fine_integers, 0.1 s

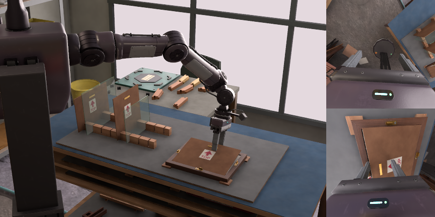R 89 -726 62, -18 19 -96, -69 68 26, 61. L 429 118 443, 0 0 -100, 0 -100 0, 110. Base. Camera -1498 -44 1005, 88 -25 -41, -27 -96 0
8926,-72573,6196,11632,-27887,-3755,6051,42851,11775,44273,-31409,-9,40,11000,0,0,0

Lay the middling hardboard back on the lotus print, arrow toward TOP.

8990,-72800,5501,11626,-27879,-3707,6042,42796,11859,44285,-31420,-11,21,11000,1,5,-1
